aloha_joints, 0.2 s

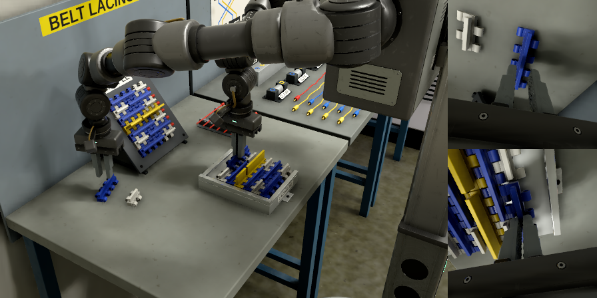R joints 77 -12 -111 86 -70 -11 -81, 390 64 71, 0 0 -100, 100 0 0, 5. L joints 80 17 -124 42 -57 19 54, 647 316 59, 0 0 -100, 94 34 0, 18. Torso joints 904. Base. Camera -181 1057 815, 44 -71 -54, -85 -53 0
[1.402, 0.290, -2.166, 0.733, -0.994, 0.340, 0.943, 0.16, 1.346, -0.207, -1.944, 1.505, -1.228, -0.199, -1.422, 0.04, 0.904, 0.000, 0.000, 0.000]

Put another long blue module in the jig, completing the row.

[1.402, 0.289, -2.166, 0.733, -0.994, 0.340, 0.943, 0.16, 1.338, -0.206, -1.951, 1.500, -1.221, -0.204, -1.428, 0.00, 0.904, 0.000, 0.000, 0.000]
